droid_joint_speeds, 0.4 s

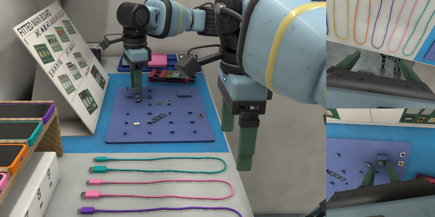R joints 115 45 -74 86 85 -101 25, 579 -294 41, -1 -1 -100, 27 -96 0, 33. L joints 137 54 -83 124 109 -101 72, 404 226 142, 0 0 -100, 0 -100 0, 110. Torso joints 338. Base. Camera 537 722 426, -3 -91 -41, -100 4 0

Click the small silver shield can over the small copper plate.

[-0.09, 0.03, -0.02, 0.05, -0.05, 0.08, -0.03, 0.81, 0.00, 0.00, 0.00, 0.00, 0.00, 0.00, 0.00, 0.00, 0.000, 0.000, 0.000, 0.000]
